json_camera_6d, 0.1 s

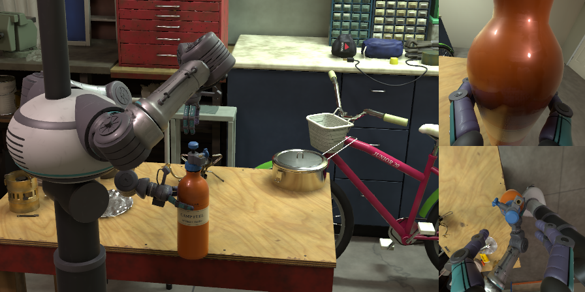R -63 -50 1589, -1 93 36, -21 35 -91, 58, tips 0 -35 96, 8 34 97, -8 34 97. L -67 137 1661, 97 25 -3, -12 35 -93, 74, tips 0 43 96, 8 -42 97, -8 -42 97. Camera 892, 1 -93 -36
{"right": {"position": [-0.063, -0.050, 1.589], "rotation": [0.978, 0.081, -0.193, -0.209, 0.346, -0.914], "gripper": 0.058, "thumb": [0.000, -0.035, 0.096], "index": [0.008, 0.034, 0.097], "middle": [-0.008, 0.034, 0.097]}, "left": {"position": [-0.067, 0.137, 1.661], "rotation": [0.223, -0.902, -0.370, -0.124, 0.350, -0.929], "gripper": 0.074, "thumb": [0.000, 0.043, 0.096], "index": [0.008, -0.042, 0.097], "middle": [-0.008, -0.042, 0.097]}}

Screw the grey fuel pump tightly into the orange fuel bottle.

{"right": {"position": [-0.063, -0.037, 1.593], "rotation": [0.981, 0.077, -0.181, -0.196, 0.347, -0.917], "gripper": 0.055, "thumb": [0.000, -0.033, 0.096], "index": [0.008, 0.033, 0.097], "middle": [-0.008, 0.033, 0.097]}, "left": {"position": [-0.068, 0.136, 1.660], "rotation": [0.223, -0.902, -0.370, -0.124, 0.350, -0.928], "gripper": 0.059, "thumb": [0.000, 0.008, 0.093], "index": [0.008, -0.016, 0.097], "middle": [-0.008, -0.015, 0.098]}}
